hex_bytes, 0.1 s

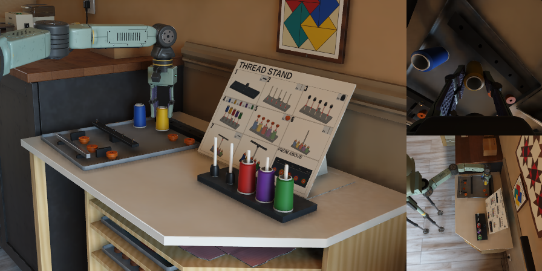R -121 466 1739, 0 100 0, 98 0 -22, 38. Base. Camera 538, 1 30 95, 100 -2 0

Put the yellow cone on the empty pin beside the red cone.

76D868767800800800FFF800800800
